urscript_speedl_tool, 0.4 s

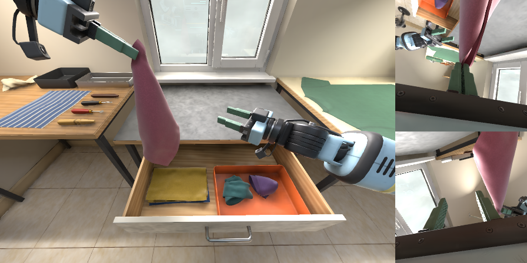R 91 247 341, -81 6 58, -58 0 -81, 55. L -146 69 333, 76 60 25, -32 1 95, 3. Base. Head 0 43. Camera 611, 0 68 73, 100 0 0

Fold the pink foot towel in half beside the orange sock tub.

speedl(in_tool([0.000, 0.000, 0.000, 0.00, 0.00, 0.00]), a=5) # right
rq_move(128) # right
speedl(in_tool([0.000, 0.000, 0.000, 0.00, 0.00, 0.00]), a=5) # left
rq_move(255) # left
set_base([0.000, 0.000, 0.000])
set_head([0.00, 0.00])
